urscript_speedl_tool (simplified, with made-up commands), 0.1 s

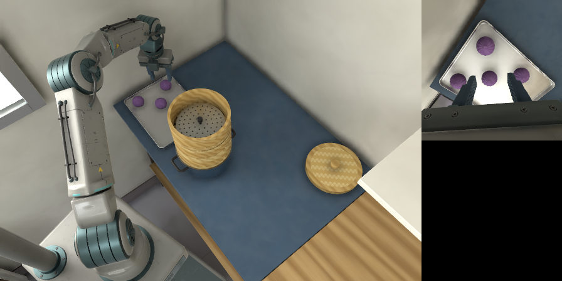R -232 926 826, 1 100 -1, 99 -1 -15, 54. Camera 1042, -5 86 51, 100 5 0

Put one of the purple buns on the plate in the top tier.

speedl(in_tool([0.126, -0.027, 0.125, 0.01, 0.06, -0.05]), a=5)
rq_move(131)
